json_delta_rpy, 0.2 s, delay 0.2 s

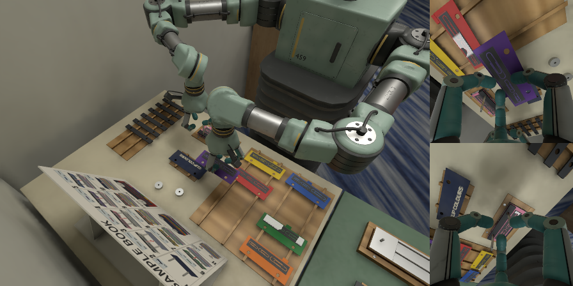R 402 -229 88, -2 0 -100, -100 -5 2, 31, tips 0 -23 133, 20 12 133, -20 12 133. L 478 -57 92, -1 0 -100, 100 4 -1, 24, tips 0 25 134, 13 -10 131, -14 -11 132. Base. Camera 820 204 708, -49 -41 -77, -65 76 1

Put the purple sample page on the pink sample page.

{"right": {"position": {"x": 25.4, "y": -38.6, "z": -1.0}, "rotation": {"roll": 0.0, "pitch": 1.1, "yaw": 0.0}, "grip": 0.21}, "left": {"position": {"x": -26.7, "y": -23.7, "z": 0.4}, "rotation": {"roll": 0.1, "pitch": -1.0, "yaw": 0.0}, "grip": 0.07}}
